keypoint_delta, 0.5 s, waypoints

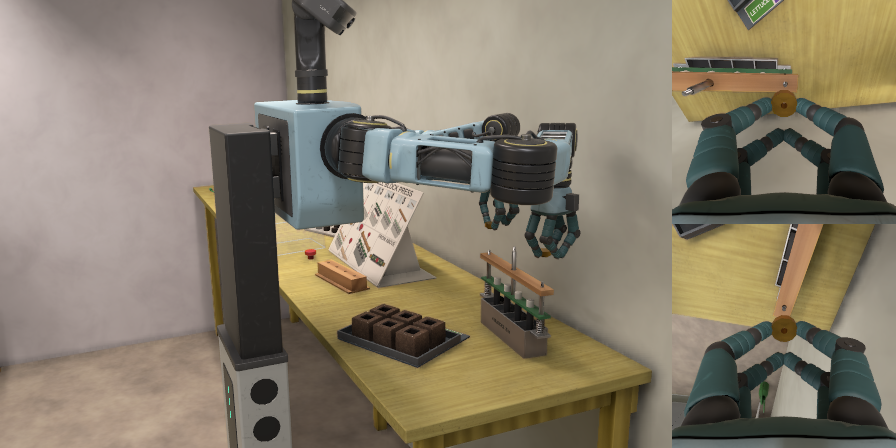R 414 379 1233, 0 100 0, 86 0 52, 20, tips 19 -18 130, 19 18 131, -19 5 126, -19 -6 126. L 370 380 1488, 0 100 1, -23 -1 97, 19, tips 18 18 130, 19 -18 130, -19 -5 126, -19 6 126. Base. Camera 622, -1 24 97, 100 4 0

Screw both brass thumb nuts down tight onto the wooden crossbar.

R498546503513500508488500493t500514495i500474488m500490494r500511494 L498546503504501486497500514t500485494i500523490m500510495r500490495 B500500500
